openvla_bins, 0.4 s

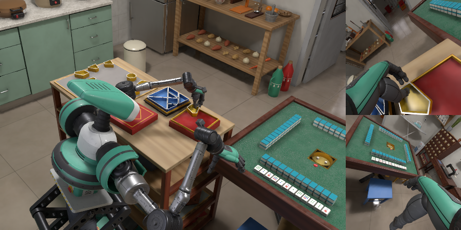R 195 203 1340, -6 80 59, 96 -12 25, 96, tips 15 -12 123, 21 106 124, 4 106 125, -13 107 122, -28 104 102. L 139 -54 2018, -9 84 54, -65 36 -67, 13, tips 15 -33 124, 24 -61 125, 6 -61 125, -10 -41 63, -22 -40 56. Base. Camera 1194, 6 -81 -58

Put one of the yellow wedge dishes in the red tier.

128 128 128 128 128 128 255 128 128 128 128 128 128 128 128 128 128 128 128 128 128 128 91 96 133 132 124 123 35 128 128 128 128 128 128 128 128 128 128 128 128 128 128 129 128 128 128
